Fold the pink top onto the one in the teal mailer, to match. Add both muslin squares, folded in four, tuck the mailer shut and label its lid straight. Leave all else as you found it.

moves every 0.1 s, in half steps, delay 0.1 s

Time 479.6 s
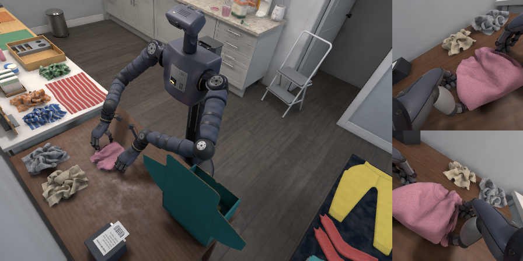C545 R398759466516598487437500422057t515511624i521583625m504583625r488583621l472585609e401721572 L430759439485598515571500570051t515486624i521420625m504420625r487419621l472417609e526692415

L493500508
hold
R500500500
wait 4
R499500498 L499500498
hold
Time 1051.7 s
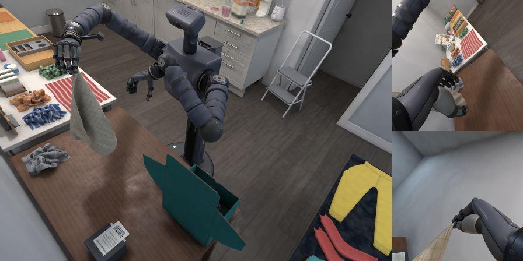C545 R402618431516561422512421440000t515543626i521552626m505547626r487547622l472549610e392616561 L452663465482596480584505446063t515492624i521414625m504414625r488414622l473412609e528656410

R472526498496520500500e492510511
R471532501497520499500
R474534502497518499500
R478532505497516499500e470554506
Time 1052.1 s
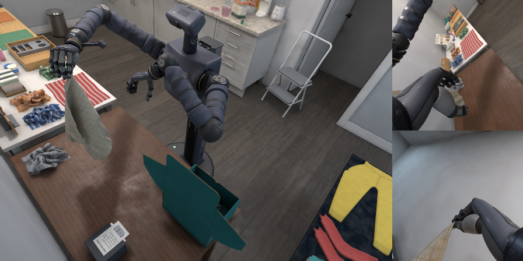C545 R396625430504559419503419441000t515543626i521552626m505547626r487547622l472549610e388621562 L452663465482596480584505446063t515492624i521414625m504414625r488414622l473412609e528656410

R482526505498512501500e471554505
R487522505498508501500
R488516504498506501500
R493512504498504501500
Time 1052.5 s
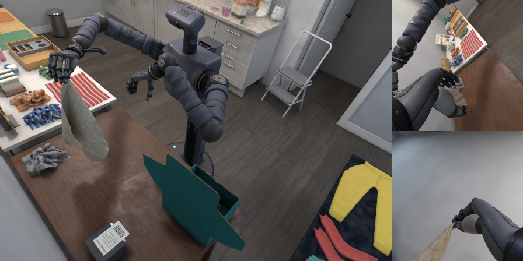C545 R392630431498558418499418442000t515543626i521552626m505547626r487547622l472549610e383631563 L452663465482596480584505446063t515492624i521414625m504414625r488414622l473412609e528656410

R496506502
R498504501500502500500
hold
hold
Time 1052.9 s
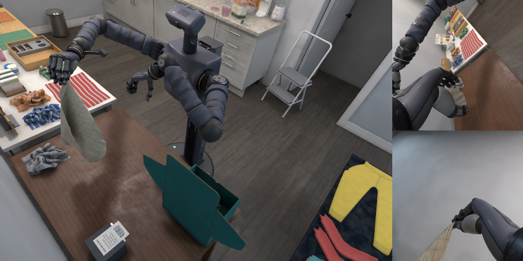C545 R391631431497557418498418443000t515543626i521552626m505547626r487547622l472549610e382633563 L452663465482596480584505446063t515492624i521414625m504414625r488414622l473412609e528656410

hold
hold
hold
hold
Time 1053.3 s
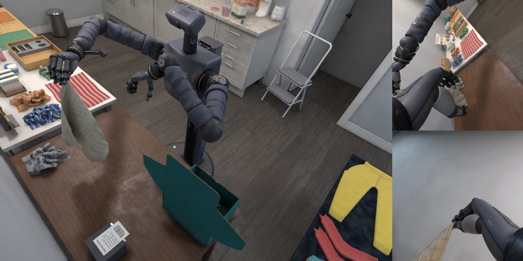C545 R391631431497557418498418443000t515543626i521552626m505547626r487547622l472549610e382633563 L452663465482596480584505446063t515492624i521414625m504414625r488414622l473412609e528656410

hold
hold
hold
hold
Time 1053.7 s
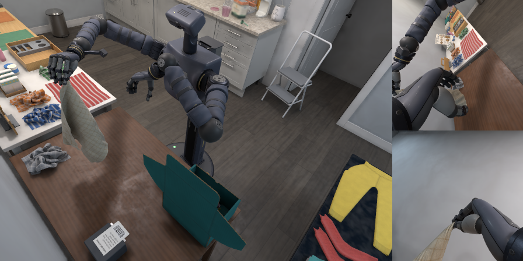C545 R391631431497557418498418443000t515543626i521552626m505547626r487547622l472549610e382633563 L452663465482596480584505446063t515492624i521414625m504414625r488414622l473412609e528656410

hold
hold
hold
hold
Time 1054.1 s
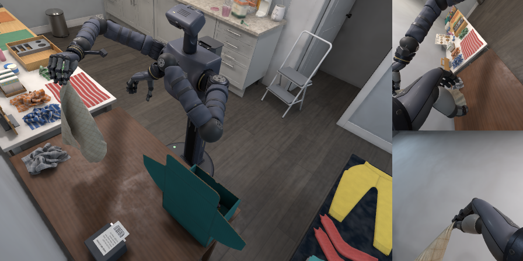C545 R391631431497557418498418443000t515543626i521552626m505547626r487547622l472549610e382633563 L452663465482596480584505446063t515492624i521414625m504414625r488414622l473412609e528656410

hold
hold
hold
hold
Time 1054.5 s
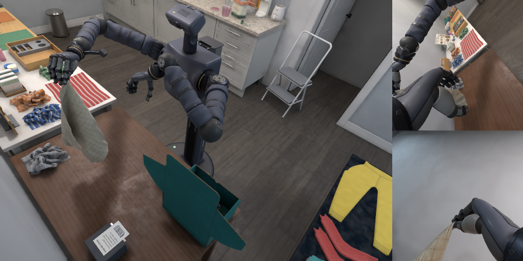C545 R391631431497557418498418443000t515543626i521552626m505547626r487547622l472549610e382633563 L452663465482596480584505446063t515492624i521414625m504414625r488414622l473412609e528656410

hold
R501500502504504498500 L497510490508488503500t500498500i500501500m500502500r500501500l500502500
R502500504507506496500 L492520479517476507500t500494500i500510500m500510500r500510500l500506500
R506498504508508498500 L492526475519472511500i500511500m500510500
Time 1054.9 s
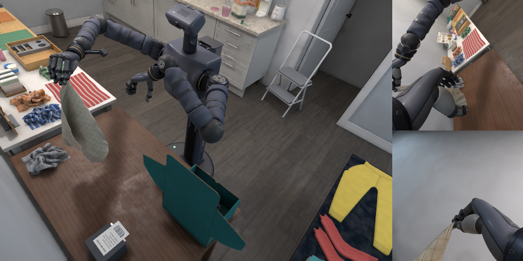C545 R391631432496559420496420441000t515543626i521552626m505547626r487547622l472549610e383631564 L451665463481597484588510454058t515490624i521417626m504417625r488417622l473415609e531658409

R506500504509508500500 L493526477519474511500t500495500i500505500m500505500r500505500l500505500
R504500503509508500500 L493526477519474511500t500496500i500503500m500503500r500503500l500505500
R500498504508508498500e511478499 L491526478519474511500t500496500e539524498
R502498504510508497500 L491526478519472511500t500496500
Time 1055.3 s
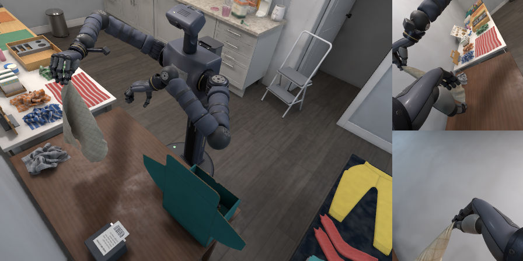C545 R392631433492564424492424436000t515543625i521552626m505547626r487547622l472549610e386626564 L449671459476597494594522475045t515484624i521424626m504424625r488424622l473422609e539665408

R504500504510508497500 L491526478519472511500t500495500i500504500m500502500
R504498504509508500500 L491524478519474511500t500498500i501500500m499500500
R502500504509508500500 L491524478519474511500i500499500m500499500
R502500504508508498500 L491526478519472511500t500501500m500499500
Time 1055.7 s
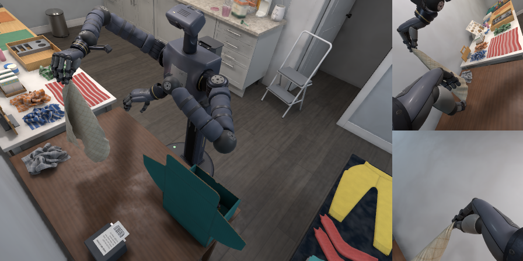C545 R393631434488570429487428432000t515543625i521552626m505547626r487547622l472549610e389620564 L447677454469595503595531498040t515481624i521426626m504425625r488425622l473422609e545671409

R502500504508508498500 L492526479519472511500
R502498504509508500500 L491526478519474511500
R504498503511508499500 L493526477518474509500
R504498504510508497500 L494526479518474509500
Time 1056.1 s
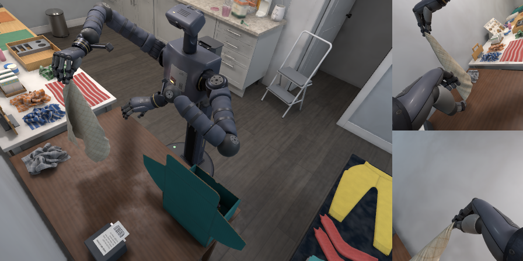C545 R393631435485574435482433428000t515543625i521552626m505546625r487547622l472549610e392615563 L445682449460591509590537522042t515482624i521425626m504425625r488425622l473422609e550677410

R504500504508508498500 L494526479517472512500
R502500504508508498500 L491526478517472512500
R502500504508508498500 L490526480519474511500
R504498503508508498500 L493524486519474511500
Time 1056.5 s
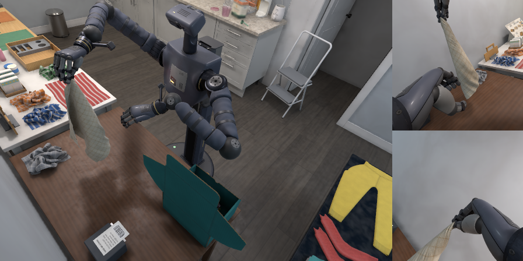C545 R393632436483578440477438425000t515543625i521552626m505546625r487547622l472549610e394612562 L442688445451586512580539545042t515482624i521425626m504425625r488425622l473422609e553684412

R504500503510508497500 L495522489518472509500
R504500503509508495500 L495522491518472509500
R502498504509508495500 L495522494519472511500
R502498504509508495500 L495522494519474511500
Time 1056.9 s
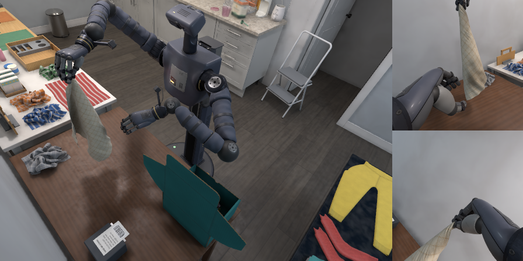C545 R394632436481583447471444423000t515543625i521552626m505546625r487547622l472549610e397609561 L441692443442580513566537566042t515482624i521425626m504425625r488425622l473422609e551691414

R502500504507508496500 L495522494519474511500e489530510
R504500503508508498500 L495522494518472509500
R502498504510508497500e514486493 L495522494518472509500
R502498504509508495500 L495522494519474511500
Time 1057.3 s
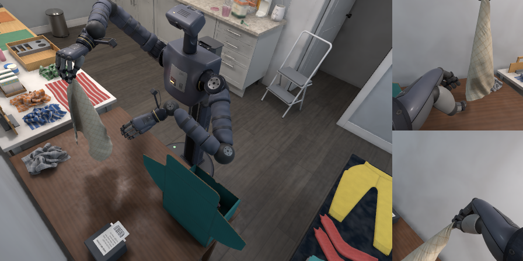C545 R394632437481586453466449421000t515543625i521552626m505546625r487547622l472549610e399608559 L440696441435575512550531581042t515482624i521425626m504425625r488425622l473422609e549697416

R504500503507508496500 L496522493519474511500
R504500503507508496500 L496522493518472509500
R502498504509506495500 L495522494518472509500
R502500504509506495500 L493522495519474511500
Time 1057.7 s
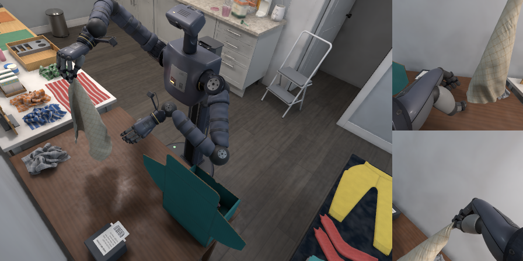C545 R395632438481590460459456420000t516543625i521552626m505546625r487547622l472549610e401605557 L438701439426567507528521594042t515482624i521425626m504425625r488425622l473422609e544707421

R502500504509508495500 L493522495519474511500
R504500503510508497500 L495522494518472509500
R504498503508508498500 L496522496518472509500
R502498504507508496500 L496522496519474511500e479528524
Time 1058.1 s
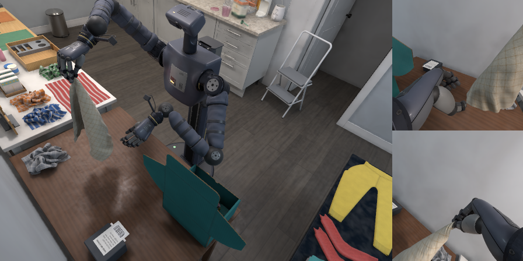C545 R395632439481592467453462420000t516543625i521553626m505546625r487547622l472549610e404604555 L437706438421561501507508599042t515482624i521425626m504425625r488425622l473422609e539715427

R502500504509508495500 L494520496518476509500e480524522
L496512497512484505500e485516514
L499504498
hold
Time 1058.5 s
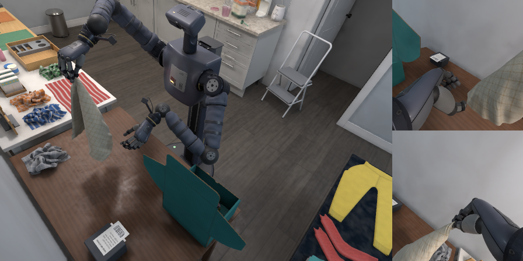C545 R396632439482594471450466420000t516544625i521553626m505546625r487547622l472549610e405603553 L436709437418557496495499600042t515482624i521425626m504425625r488425622l473422609e536719430

hold
hold
hold
R496500500
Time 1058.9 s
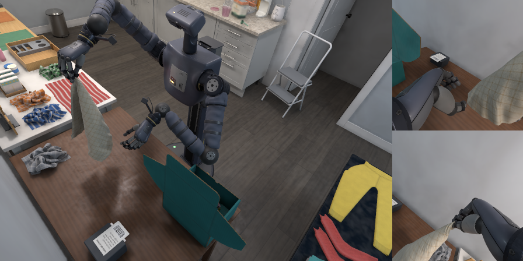C545 R396632439482594471450466420000t516544625i521553626m505546625r487547622l472549610e405603553 L436709437418557496495499600042t515482624i521425626m504425625r488425622l473422609e536719430

hold
hold
hold
R498498505500486500500 L498496496498506501500
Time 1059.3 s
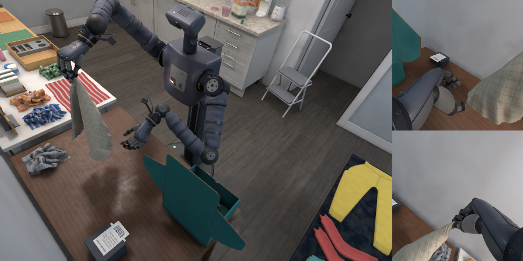C545 R395632439482594471450466420000t516544625i521553626m505546625r487547622l472549610e405603553 L436709437418557496495499600042t515482624i521425626m504425625r488425622l473422609e536719430

R494496510500474500500e473520522 L496492493499512503500
R490496512500468500500e467526523 L495490494501514502500
R490494512500468500500e466532517 L495490494501514502500
R491494509499468498500e467536514 L495492494501514502500
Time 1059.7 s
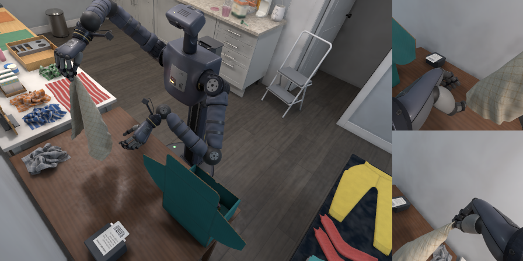C545 R394631442488594468468466412000t515544625i521552626m505546626r487547622l472549610e398609558 L435707436417556504504499600042t515482624i521425626m504425625r488425622l473422609e540716428

R493494508499466498500 L496492493499514503500
R491496509500466500500 L496490493499514503500
R490496512500468500500 L496490493501514502500
R492494511500468500500 L495490494502514504500
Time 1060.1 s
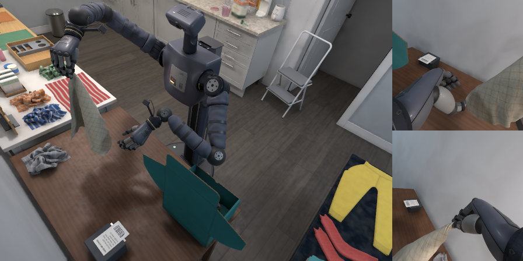C545 R392630443497594466491466407000t515544625i521552626m505547626r487547622l472549610e391617559 L434705435417555513515499599042t515482624i521425626m504425625r488425622l473422609e545713425

R492494511500468500500 L496492493502514504500
R493496508500466500500 L496494493499514503500
R495498507500466500500 L495494491499514503500
R494498505500468500500e491522482 L494494492501514502500
